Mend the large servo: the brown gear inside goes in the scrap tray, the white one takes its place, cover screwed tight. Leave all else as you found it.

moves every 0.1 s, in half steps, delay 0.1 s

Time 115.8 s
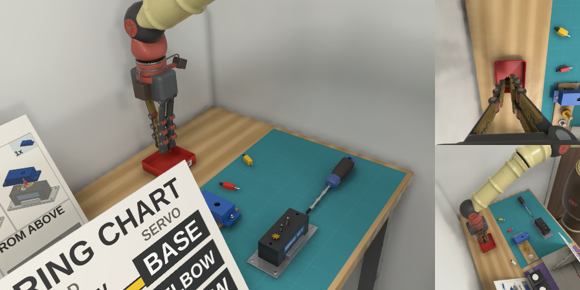C534 R461635463500600500579500439012e538522404

hold
hold
hold
hold
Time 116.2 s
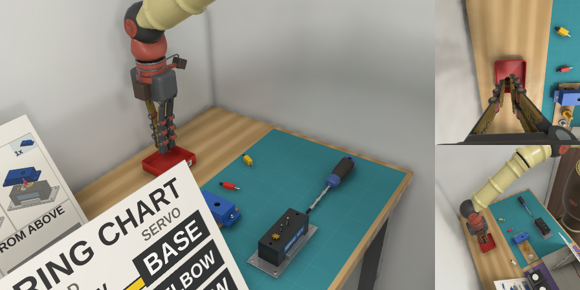C534 R461636463500600500579500439012e538523404

hold
R504496499
hold
R503496497
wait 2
R504496499
hold
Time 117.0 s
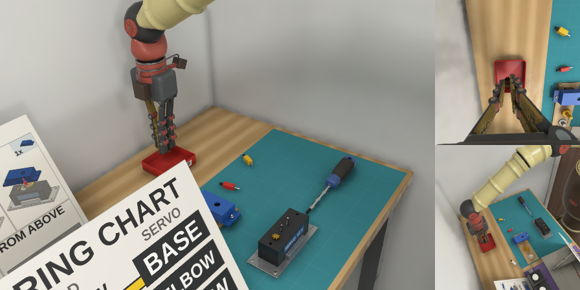C534 R461635463500600500579500439012e538522404

R504498499
R511506498
R517518498
R514528498
R509534498
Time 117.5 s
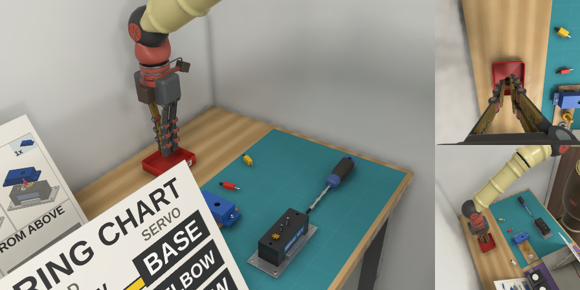C534 R463638463500600500579500439012e539522404

R504530499
R503522500500500500515
R504510499
hold
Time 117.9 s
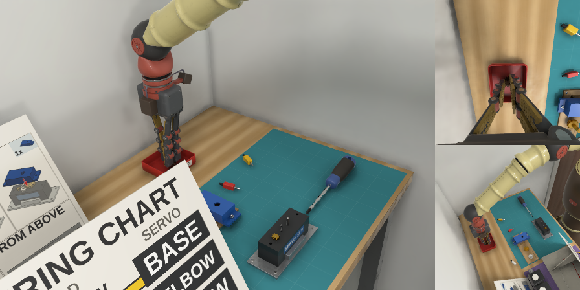C534 R464645463500600499579499439012e538527405

hold
R502496499
hold
hold
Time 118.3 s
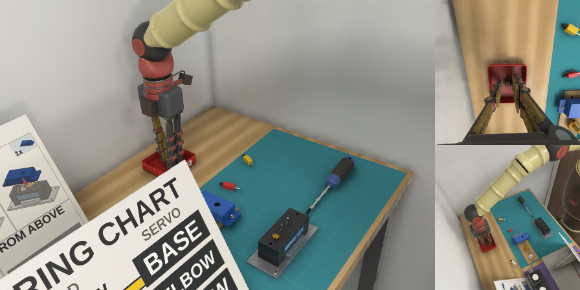C534 R464645463500600500579500439027e538527405

hold
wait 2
R504486499
R504474499
R502458499
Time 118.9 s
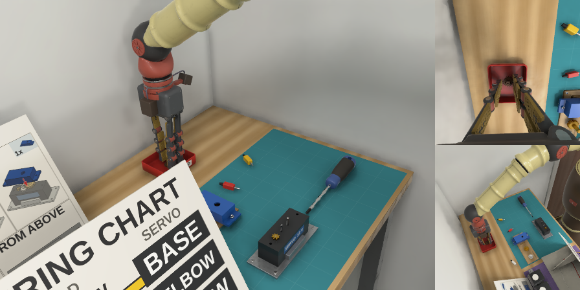C534 R464645463500600500579500439027e538527405

R503448495
R503432479
R507426457500502500500
R511448427500512500500
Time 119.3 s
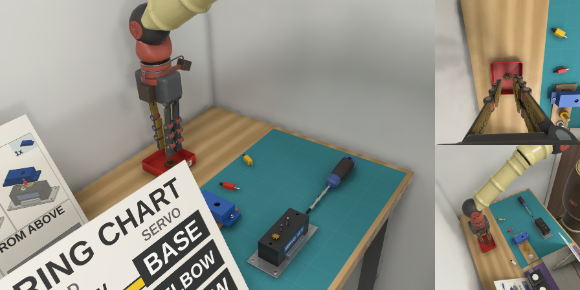C534 R464634461500600500579500439027e540518403

R514478403500520500500
R515496389500522497500
R514496382499520498500
R516498381499520498500
